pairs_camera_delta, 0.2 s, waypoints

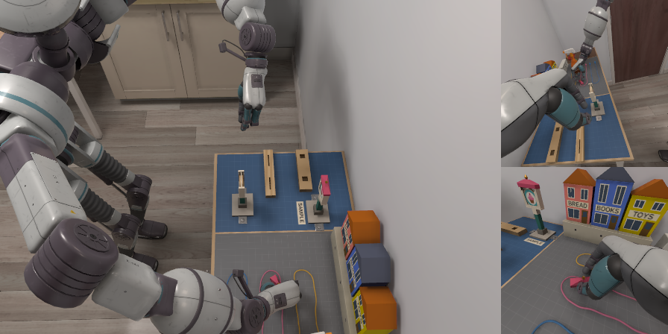R 85 351 1192, -3 10 99, 99 -10 4, 12, tips 21 36 153, 23 81 155, 9 54 93. L -22 -140 1247, -23 67 71, -25 -74 62, 4, tips 21 -41 153, 24 -76 155, 9 -54 93. Base. Camera 1220, 0 -55 -84

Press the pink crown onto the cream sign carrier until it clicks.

R: position x=+0 y=+1 z=+3 rotation rx=+0.0 ry=-0.1 rz=+0.1 grip=-1 thumb thumb_x=+0 thumb_y=+0 thumb_z=+0 index index_x=+0 index_y=+0 index_z=+0 middle middle_x=+0 middle_y=+0 middle_z=+1 | L: position x=+0 y=+0 z=+0 grip=+1 thumb thumb_x=+0 thumb_y=+0 thumb_z=+0 index index_x=+0 index_y=+0 index_z=+0 middle middle_x=+0 middle_y=+0 middle_z=+0 | base forward=+0 left=+0 turn_left=+0.0
